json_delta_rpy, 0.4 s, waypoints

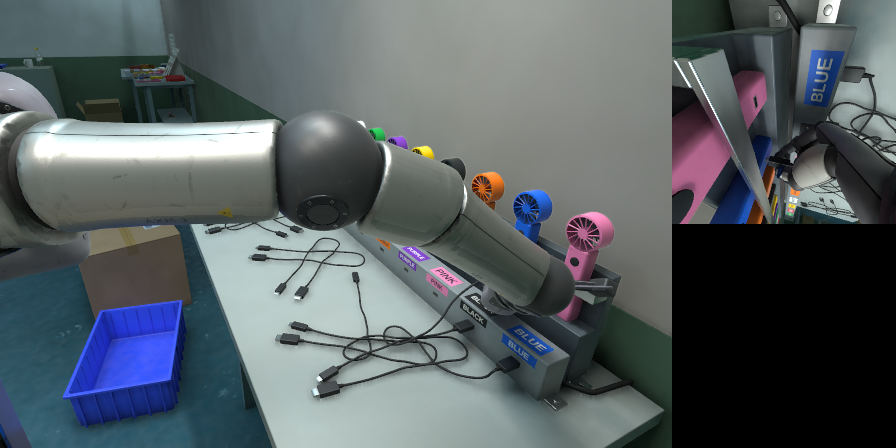R 682 -224 920, 74 67 2, -14 18 -97, 0, tips 4 36 102, 13 52 107, 6 37 53, -9 36 47. Base. Camera 170 -573 1269, 45 78 -43, 87 -49 1

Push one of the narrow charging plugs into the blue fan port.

{"arm": {"position": {"x": -2.9, "y": -1.4, "z": -1.8}, "rotation": {"roll": -1.5, "pitch": -1.4, "yaw": -0.5}, "grip": 0.12, "thumb": {"thumb_x": 5.5, "thumb_y": -11.0, "thumb_z": 1.4}, "index": {"index_x": -0.9, "index_y": 5.8, "index_z": -1.5}, "middle": {"middle_x": 0.0, "middle_y": -0.5, "middle_z": 4.0}, "ring": {"ring_x": 0.0, "ring_y": -1.0, "ring_z": 4.0}}, "base": {"forward": -0.2, "left": 0.0, "turn_left": 0.0}}
